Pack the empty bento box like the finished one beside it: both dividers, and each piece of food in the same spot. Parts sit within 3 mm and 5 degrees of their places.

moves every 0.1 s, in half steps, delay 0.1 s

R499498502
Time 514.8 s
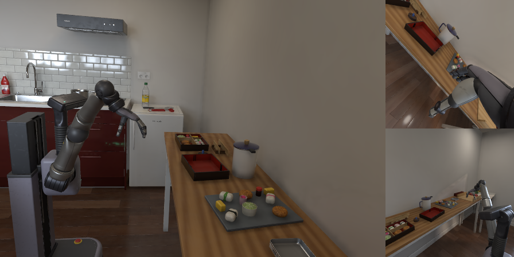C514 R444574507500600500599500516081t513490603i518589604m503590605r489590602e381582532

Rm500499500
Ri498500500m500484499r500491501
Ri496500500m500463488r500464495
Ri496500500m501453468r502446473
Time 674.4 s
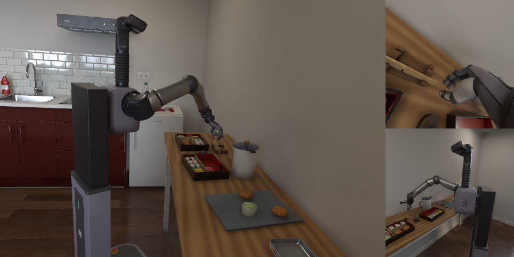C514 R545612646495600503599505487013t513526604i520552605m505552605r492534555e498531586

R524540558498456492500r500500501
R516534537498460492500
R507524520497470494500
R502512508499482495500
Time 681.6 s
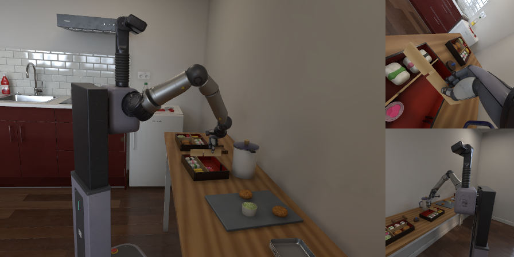C514 R534612585499600500473500596000t513533604i520545605m505545605r492536547e505513532

B495492501
B487480501
B481470502
B481470502
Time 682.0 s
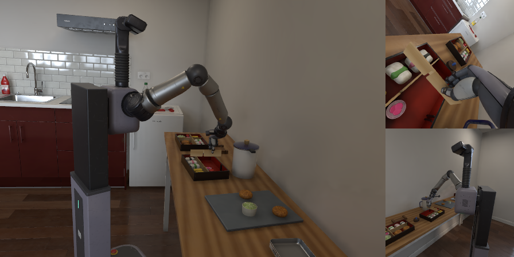C514 R534612581499600499472500596000t513533604i520545605m505545605r492536547e506513524

R500498493 B488481502
hold
hold
hold
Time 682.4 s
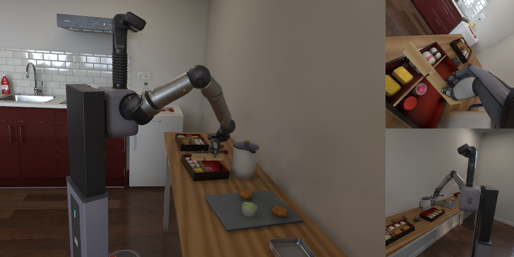C514 R535611571499600500472499596000t513533604i520545605m505545605r492536547e507513519

hold
hold
hold
hold
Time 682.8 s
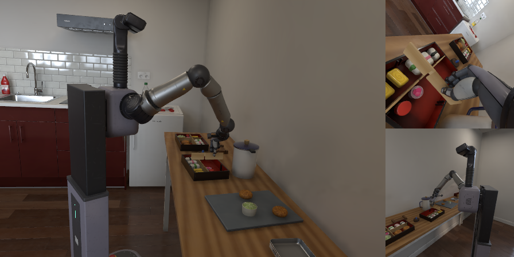C514 R535612572499600500472500596000t513533604i520545605m505545605r492536547e507513519

hold
hold
hold
R498500499
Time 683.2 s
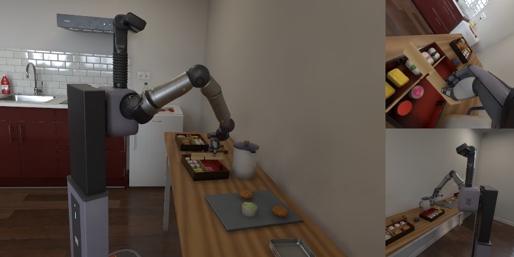C514 R535612573499600500472500596000t513533604i520545605m505545605r492536547e507513519

R497506501505498496500
R495512501511496493500i498492497
R493516500515496490500
R493514500515496490500
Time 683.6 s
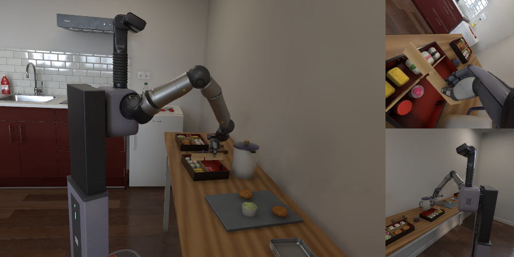C514 R535613573502600504471497596000t513533604i520545605m505545605r492536547e508515515

R495510501511496493500
R496508502507498495500
hold
R497502501501500498500
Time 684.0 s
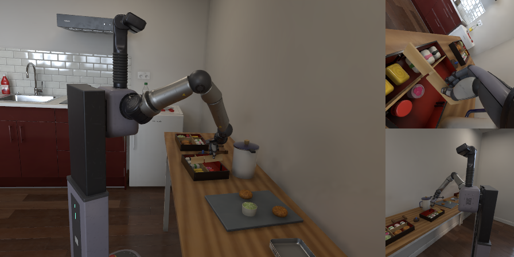C514 R534615573506599510469492595000t513533604i520545605m505545605r492536547e508518511

hold
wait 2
R498498503500502500500
R498506503
R496514502
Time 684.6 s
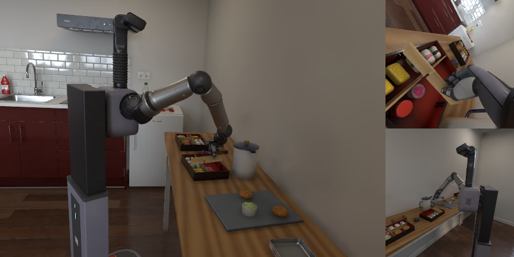C514 R534615573506599510469492595000t513533604i520545605m505545605r492536547e508518511

R497520501
R498520499
R496514500
R492508498497500501500
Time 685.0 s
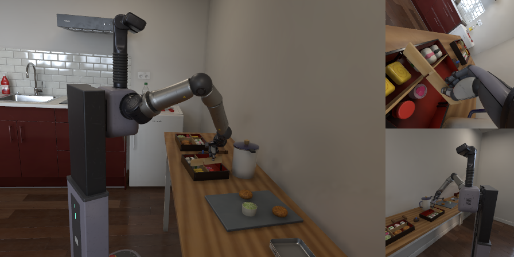C514 R534619573506599510470492595000t513533604i520545605m505545605r492536547e510521511

R493506500498500503500
R497506501497500505500
R499508502498500508500
R499506502498500508500
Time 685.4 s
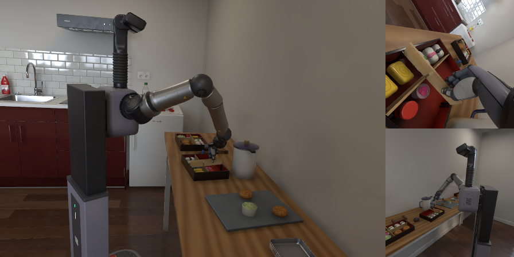C514 R534620573504599509470493595000t512533604i520545605m504545605r492536547e510522512

R497504501499500506500
hold
R500500500
R502498501
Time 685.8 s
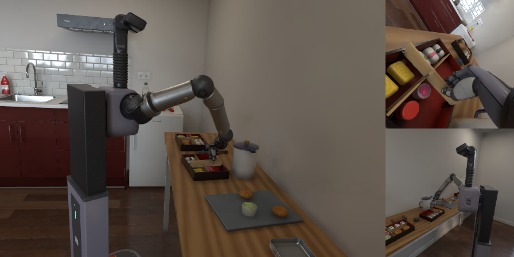C514 R534621573501600508470492595000t512533604i520545605m504545605r492536547e511522513

hold
hold
hold
Rt502511496m500494497
R499500502501500498500t501509497i498494497m501495498
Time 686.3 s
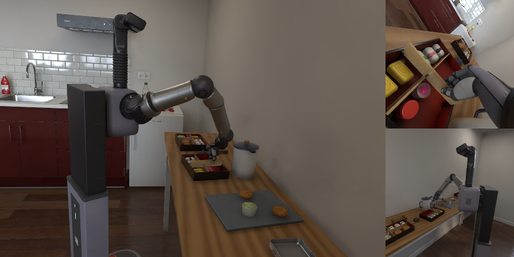C514 R534621573501600508470492595000t512533604i520545605m505545605r492536547e511522513

R499502502500500496500t501507498i499495498m501496498
R499508502t501506498i499497499m500497499
R497512501500500496500
R497518501t500505498i499497499m499498499r500500501
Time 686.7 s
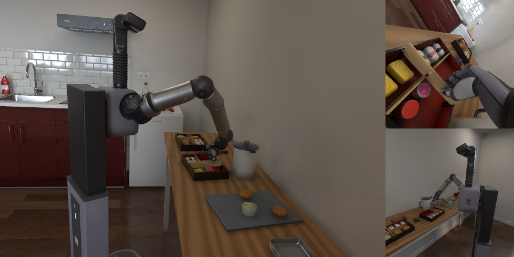C514 R534622573502600509470493595000t513532604i520545605m506545605r492536547e511523513

R499522502
R499526502t500505499i500498499r500499502
R500524500499500502500t500504499
R500520500
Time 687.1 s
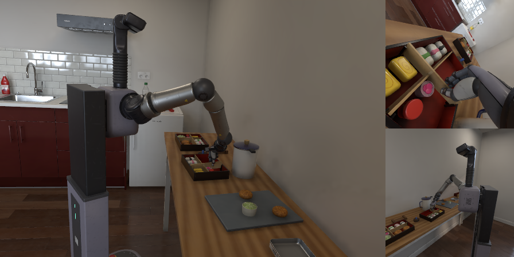C514 R534626573503600509470493595001t513532605i520545605m505545605r492535549e513527513

R499514502501500503500r500500501
R497512501501500503500
hold
Rr500500501
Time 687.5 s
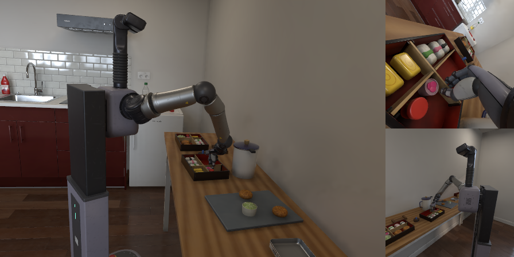C514 R534628573502600509470492595001t513532605i520545605m505545605r492535550e514529513

hold
hold
Rt500502500i500499500m500499500
Rt501500500i500500501m500499500
Rt500499500i500502500m500502500r500500499
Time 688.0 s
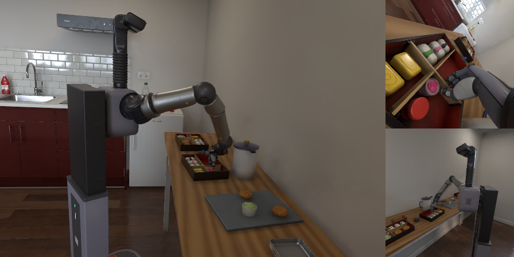C514 R534629573501600509470492595001t513531605i520546605m505545605r492535551e514529513

Rt500497500i500503500m500503500
Rt500496500i500504500m500504500
R499498502i500504500m500505500r500500501
Rr500499503
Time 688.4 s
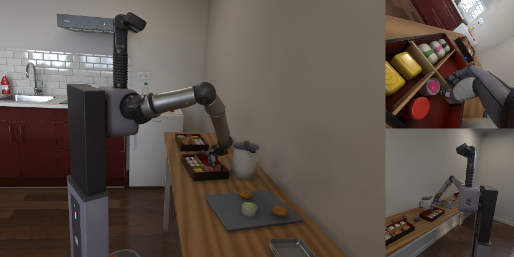C514 R534629573501600509470492595008t513528605i520549605m505549606r492535550e514529513

Ri500502500r500499504
Rr500499504
hold
Rr500500502
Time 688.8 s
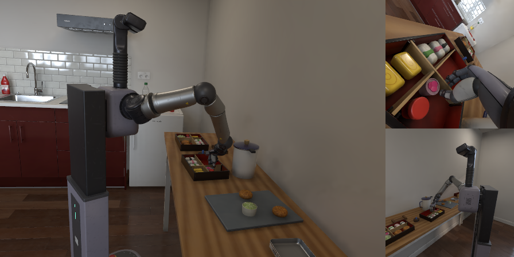C514 R534629573501600509470492595012t513527605i520551605m505552605r492534554e514529513

hold
R497490501
R497474501
R497456501
R497442501500500496500
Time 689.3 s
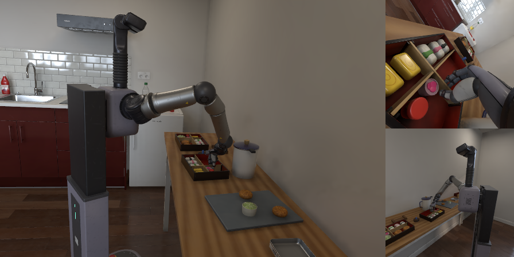C514 R534627573501600509470492595012t513527605i520551605m505552605r492534555e513526513

R497448501e480458495
R498466499e487472499
hold
hold
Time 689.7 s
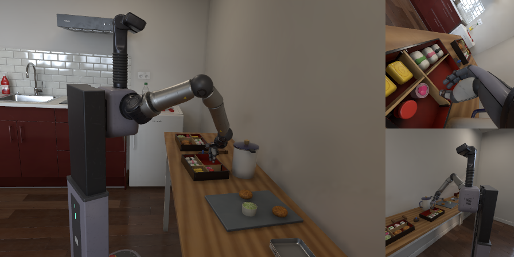C514 R534619573503600509470492595012t513527605i520551605m505552605r492534555e510521512

hold
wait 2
Rt500499500i500502501
Rt499491501i499511502m499494495
Rt499478502i497524502m499485479
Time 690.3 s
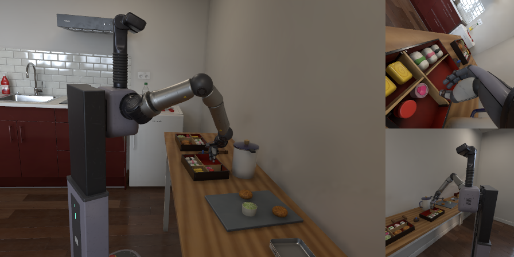C514 R534619573503600509470492595013t513526605i520553606m505551605r492534555e510521513

Rt500469499i495531498m500487467
Rt501471497i495526496m501493469
Ri495515496m501500479
Rt500491498m500500490
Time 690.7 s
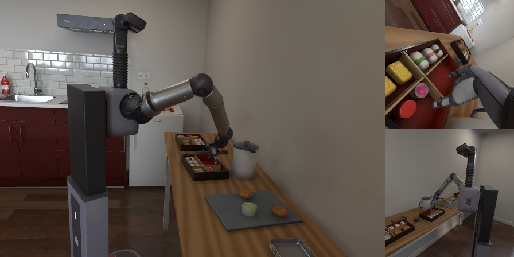C514 R534619573503600509470492595054t513495605i515585605m505537570r492534555e510521513

Rm500499495
hold
hold
R502486497498506499500t500508501i500490501m500500499
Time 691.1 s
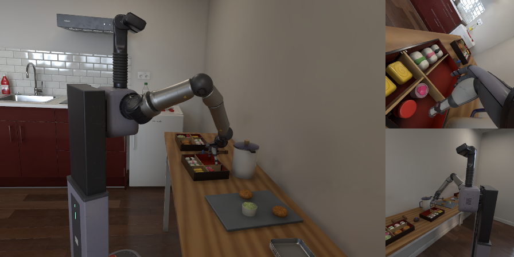C514 R534619573503600509470492595060t513490603i513589604m505536563r492534555e510521513

R505472487497514501500t500511501
R516462468496518502500t500507501i500491501
R525464445496520502500t500505500i500496501
R540470419496518502500t500502500i500496501
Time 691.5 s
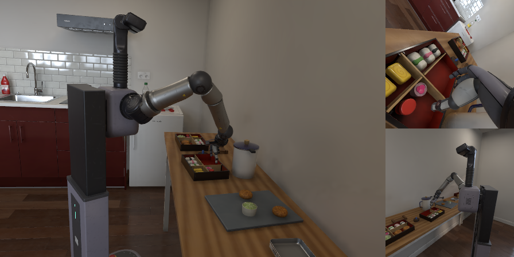C514 R536615570503600507477493597046t513499605i513578605m505536562r492534555e507517510

R549478402496520502500t500504500i500494500m500500498r500500498
R556486389496520502500t500501500i500500499m500501500r499500500e483496465
R559492384495520501500t500505500i500497500m500500499r500500499
R560500382495518501500t500501500i500503500m500500501r500500501
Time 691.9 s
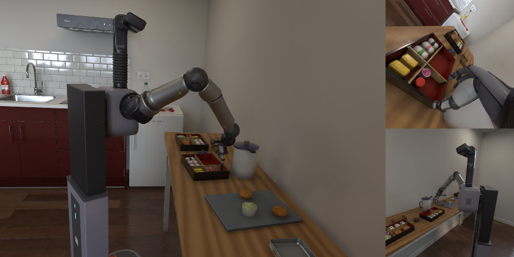C514 R545611553502600505489495599041t513502605i513574605m505537562r491534555e504515503

R558504386495518501500
R553512395496520502500i500502500
R545518409496520502500t500499500
R533524431495520501500
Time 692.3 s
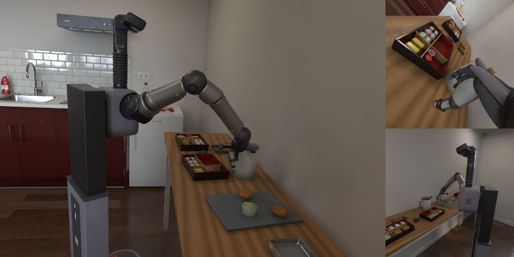C514 R555612533501600503500497600041t513503605i513576605m505537562r492534555e504520498

R521526455495518501500
R511520476
R505510491497506501500
hold
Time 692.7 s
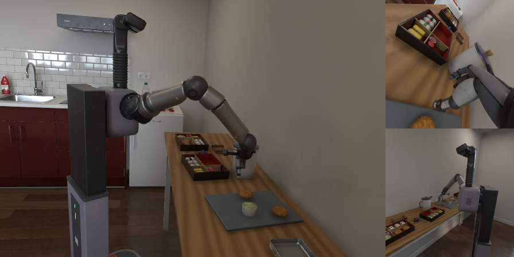C514 R559616525500600501509499600041t513503605i513576605m505537562r492534555e505523497

hold
hold
hold
B500500499
B502495490
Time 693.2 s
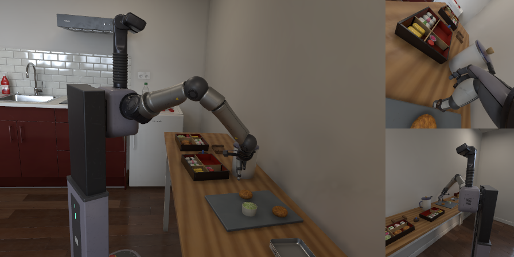C514 R559617525500600500510500600041t513503605i513576605m505537562r492534555e505523497

B505488473
B507479454
B509473441
B510470437
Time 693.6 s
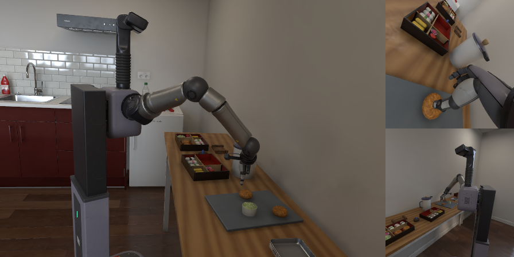C514 R562617504500600500521500598041t513503605i513576605m505537562r492534555e505523482

B510472440
B507477450
B505485466
hold
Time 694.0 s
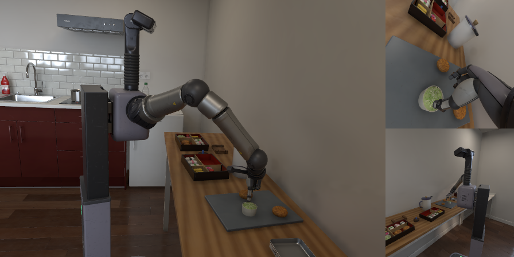C514 R563617476500600500535500594041t513503605i513576605m505537562r492534555e503523464

hold
hold
hold
hold
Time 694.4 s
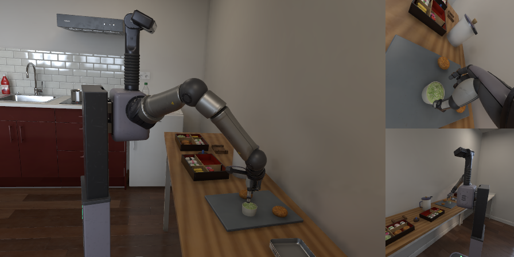C514 R562616477500600500535500594041t513503605i513576605m505537562r492534555e503523463

hold
hold
hold
R499514502
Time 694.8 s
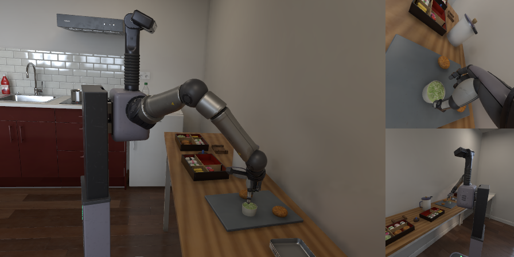C514 R562617477500600500535500594041t513503605i513576605m505537562r492534555e503523463

R501532498
R501542498
R500538500
R499528502
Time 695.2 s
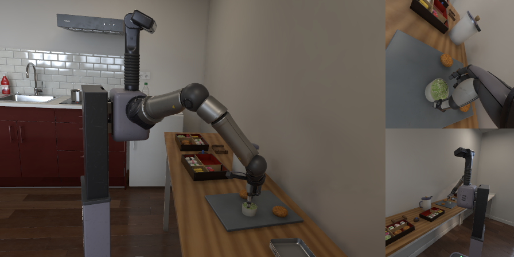C514 R563623476500600500535500594041t513503605i513576605m505537562r492534555e505528462

R499520502500500500500
R499512502
R499508502
hold
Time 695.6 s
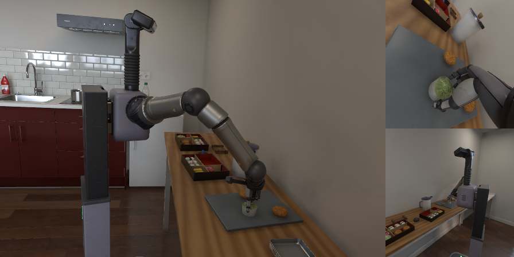C514 R563626476500600500535500594041t513503605i513576605m505537562r492534555e505530462

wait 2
Rt500503500i500496500
Rt500504500i500495500
hold
Rt500503500i500495500
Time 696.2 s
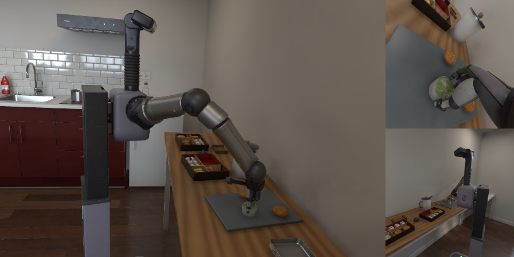C514 R563626476500600500535500594036t513506605i513571605m505537562r492534555e506530462

Rt500499500i500499500
Rt500502500i500497500m500500499r500500499
Rm500500498r500500498
Rt500504500i500497500m500500497
Ri500497500r500500498
Ri500496500m500500498
Rr500501498
hold
R499496502
R499484502
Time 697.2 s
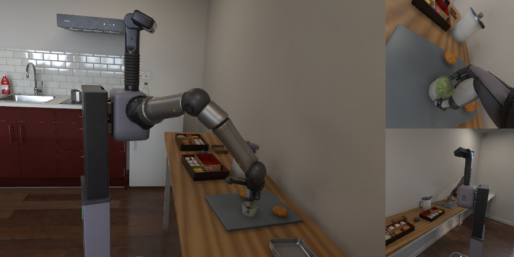C514 R563626476500600500535500594035t513506605i512571605m505537559r492535552e506530462

R499466502
R499442502
R497426505500502500500
R496428516500510500500
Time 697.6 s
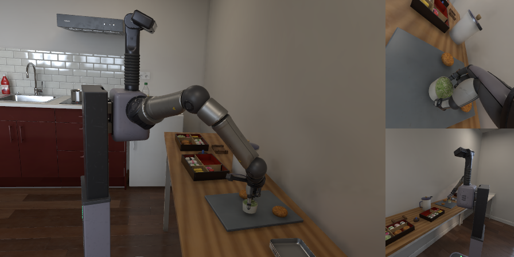C514 R563620476500600500535500594035t513506605i512571605m505537559r492535551e504525463

R490440533500522500500
R485456554500534500500
R481466570500542500500
R478474582500546500500
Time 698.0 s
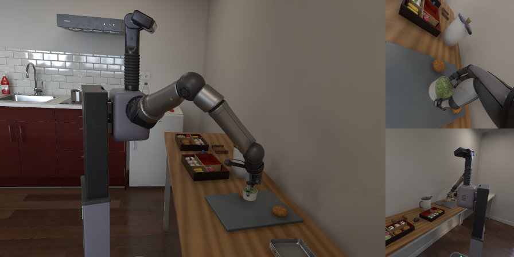C514 R562610482500600500547500588035t513506605i512571605m505537559r492535551e499514465

R477478588500546500500
R478484591500546500500
R478486591500546500500
R477490588500546500500
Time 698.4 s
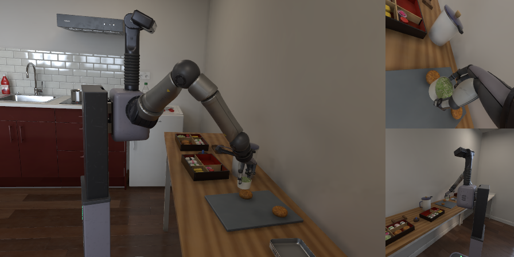C514 R558607497500600500570500572035t513506605i512571605m505537559r492535551e495507469

R477492588500546500500
R477494588500546500500
R478494591500546500500e515512502
R476496590500546500500
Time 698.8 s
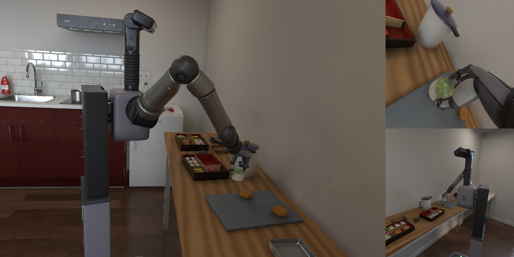C514 R554606512500600500587500550035t513506605i512571605m505537559r492535551e496506471

R477496588500546500500
R477498588500546500500
R479498589500546500500
R478500591500546500500
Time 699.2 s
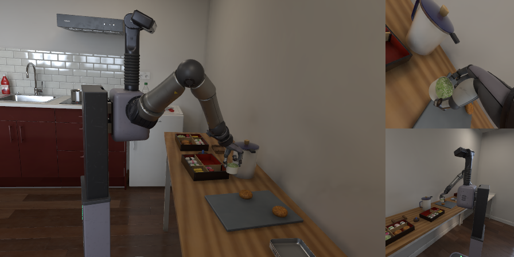C514 R551605527500600500597500525035t513506605i512571605m505537559r492535551e503509476

R478502591501546498500
R478506591501546498500
R479508589501546498500
R479510589500546500500
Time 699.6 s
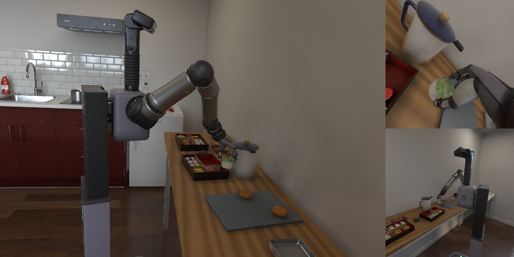C514 R547606542500600500600500497035t513506605i512571605m505537559r492535551e511509494

R478514587500546500500e529518611
R479518578500546500500
R482522568500546500500
R485526554500546500500
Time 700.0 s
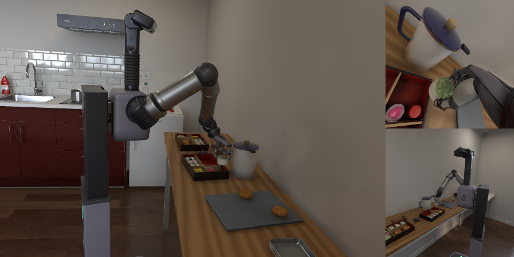C514 R544609556500600500595500470035t513506605i512571605m505537559r492535551e515512512

R487526543502546501500
R490524529502542501500
R494518519501536498500
R495510509500524500500
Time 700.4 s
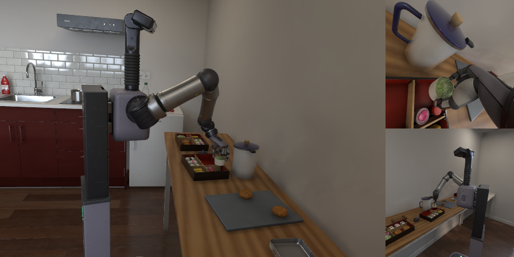C514 R542613563500600500584501446035t513506605i512571605m505537559r492535551e517518523

hold
R497500501500504500500
hold
hold
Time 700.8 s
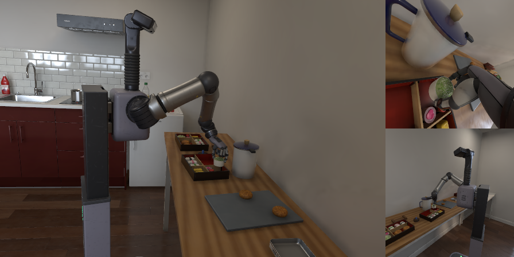C514 R542614564500600500579500439035t513506605i512571605m505537559r492535551e517519524

R503510499
R504522498
R504532498498502499500
R503534499
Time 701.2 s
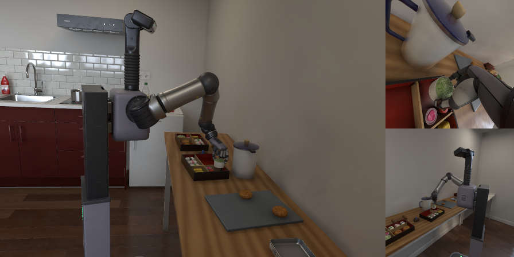C514 R542617564500600500579500439035t513506605i512571605m505537559r492535551e518521525

R500538500
R497538501
R497536501
R497528501
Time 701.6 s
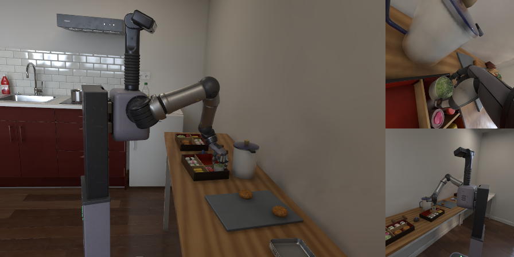C514 R542624564500600499579499438035t513506605i512571605m505537559r492535551e519525528

R497520501
R499512502
R500508500
Ri501497500
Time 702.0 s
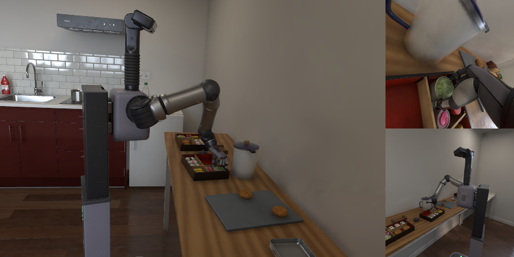C514 R543627564500600499579499438035t513506605i512571605m505537559r492535551e519527529

R498502499t500501500i500499500
Rt500499500i500501500
Rt500498500i500502500
Ri500502500
hold
Ri500502500m500500501r500500502
Rm500500503r500499503
Rr500499503
